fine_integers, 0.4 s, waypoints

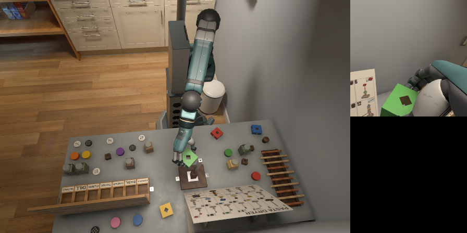R -136 -659 372, 26 -38 -88, -76 -65 6, 52, tips 16 11 124, 21 78 126, 4 78 125. Base. Camera -239 -894 1115, 9 50 -86, 99 -11 3
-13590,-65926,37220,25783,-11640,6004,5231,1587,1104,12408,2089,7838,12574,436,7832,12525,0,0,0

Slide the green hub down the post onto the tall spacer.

-7819,-65922,36142,26406,-10490,6133,3745,1720,2509,12246,2069,6833,12459,437,7349,12426,24,0,2
